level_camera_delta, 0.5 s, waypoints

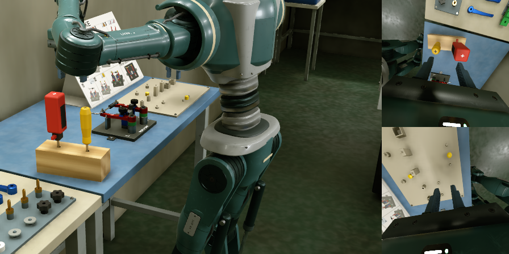R -37 622 1955, 0 100 0, 93 0 -37, 27. L -292 460 1407, 0 100 0, -93 0 37, 56. Base. Camera 734, 2 39 92, 100 -4 0

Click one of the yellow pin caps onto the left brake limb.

R549540551500500500500 L500500500 B500500500
